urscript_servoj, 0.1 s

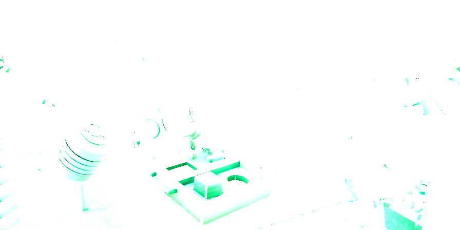R joints -4 56 93 33 -39 81, 501 -538 72, 50 35 -79, 57 -82 -1, 24, tips 14 20 124, 15 72 125, 7 45 63, -10 43 56, -22 42 51. Torso joints 376. Base. Camera -417 -859 495, 86 40 -31, 43 -90 2
servoj([-0.0692, 0.9755, 1.6156, 0.5844, -0.6886, 1.4192])
rq_move(192)
set_thumb([0.014, 0.020, 0.124])
set_index([0.015, 0.072, 0.125])
set_middle([0.007, 0.045, 0.063])
set_ring([-0.010, 0.043, 0.056])
set_little([-0.022, 0.042, 0.051])
set_torso([0.376])
set_base([0.000, 0.000, 0.0000])

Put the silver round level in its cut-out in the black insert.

servoj([-0.0726, 0.9838, 1.6214, 0.5866, -0.6904, 1.4266])
rq_move(184)
set_thumb([0.014, 0.017, 0.124])
set_index([0.015, 0.075, 0.125])
set_ring([-0.011, 0.042, 0.056])
set_little([-0.021, 0.042, 0.051])
set_base([0.000, 0.000, -0.0002])
